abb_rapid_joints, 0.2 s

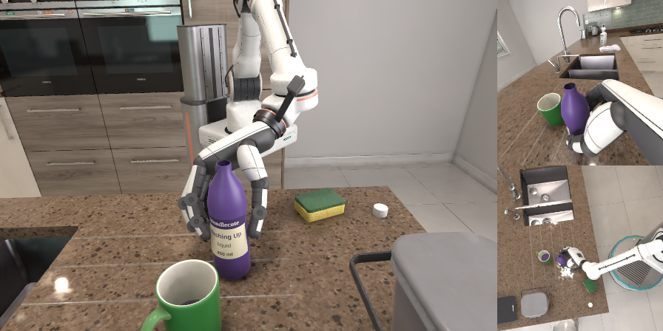R joints 36 30 93 -81 55 144, 566 -560 998, 47 -46 -75, -72 -70 -2, 59, tips 23 23 177, 30 101 178, 5 104 178, -18 95 172, -40 98 155. Torso joints 495. Camera 879 -822 1310, -63 64 -44, 72 69 -2
MoveAbsJ [35.6,29.8,92.7,-81.1,55.1,143.9], vmax, fine, tool0;
g_MoveTo 58.8;
Set_thumb [23.0,22.6,177.0];
Set_index [29.6,101.4,178.1];
Set_middle [5.1,104.1,178.3];
Set_ring [-17.9,94.7,172.4];
Set_little [-39.5,98.3,155.2];
Set_torso [494.6];

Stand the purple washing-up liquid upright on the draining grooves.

MoveAbsJ [35.7,29.3,93.1,-81.0,55.2,143.7], vmax, fine, tool0;
g_MoveTo 72.0;
Set_thumb [22.0,14.6,177.0];
Set_index [29.6,113.4,178.1];
Set_middle [5.1,114.1,178.3];
Set_ring [-17.9,108.7,172.4];
Set_little [-39.5,113.3,155.2];
